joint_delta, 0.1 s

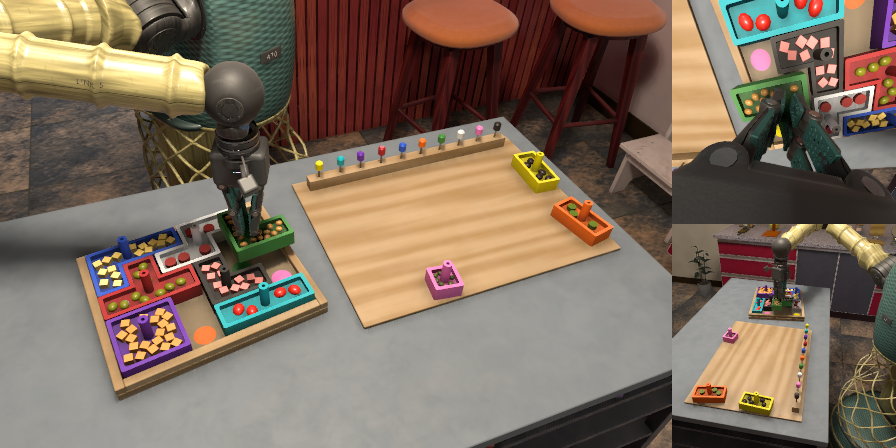R joints 148 68 35 125 -74 -80 94, 563 -379 117, 0 0 -100, -74 -67 0, 10. Torso joints 559. Base. Camera 1127 -778 748, -49 53 -69, 73 69 2

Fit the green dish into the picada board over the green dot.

R507514488502487493498496 B500500500
